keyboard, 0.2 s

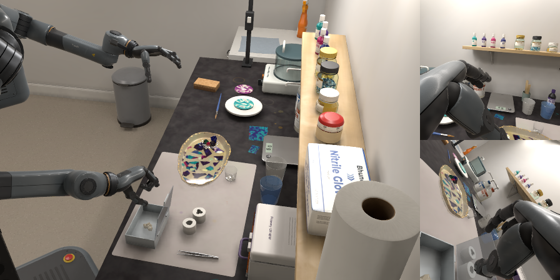R -166 866 932, 57 82 7, 52 -43 74, 31, tips 17 14 124, 26 79 125, 6 44 75, -13 40 67. L -161 711 1399, 50 62 -60, -87 38 -32, 96, tips 17 13 122, 29 -106 123, 6 -107 125, -18 -107 121. Camera 1004, 0 59 81, 100 -1 0

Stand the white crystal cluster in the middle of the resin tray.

R> a11 f16 s6 k7 j2 x6 thumb 0 3 0 index 0 -3 0 middle 0 0 -2
